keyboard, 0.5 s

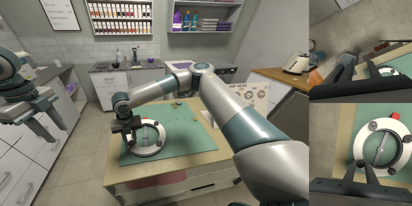R -124 495 317, 0 100 0, 97 0 25, 33. L -369 326 245, 0 100 0, 9 0 100, 44. Base. Camera 1416, 0 60 80, 100 0 0

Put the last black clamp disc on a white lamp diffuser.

R> f6 s1 x10
